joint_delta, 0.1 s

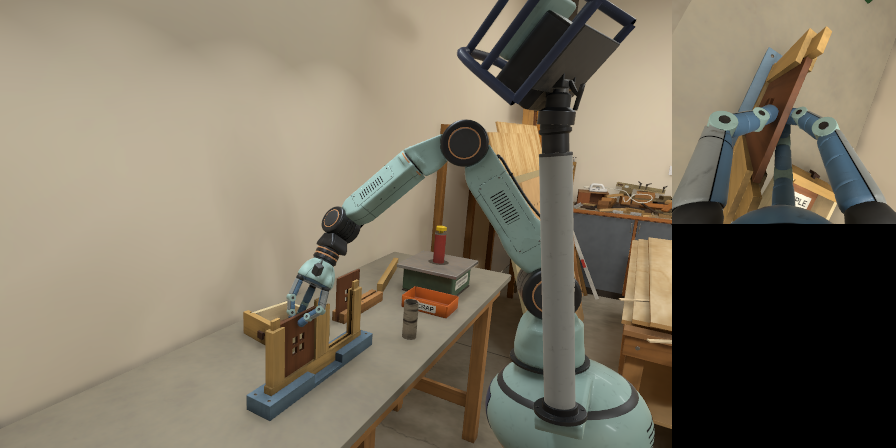R joints -18 20 106 48 39 -18, 460 289 175, 10 56 -82, 99 -3 10, 1, tips 0 -15 145, 4 2 147, -5 1 147. Torso joints 274. Base. Camera -148 1068 617, 53 -82 -21, -83 -55 3

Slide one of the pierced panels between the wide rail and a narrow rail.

R500501500499500500509t500498497i492496491m508496491 B500500500
